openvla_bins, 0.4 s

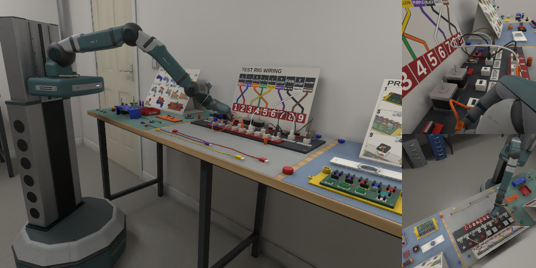R 141 -76 1219, 47 55 69, 69 27 -68, 0, tips 16 38 125, 16 59 126, 7 45 63. Base. Camera 297, 3 -96 -27

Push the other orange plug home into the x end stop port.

126 130 127 128 128 128 0 128 128 128 128 128 128 128 128 128 128 128 128
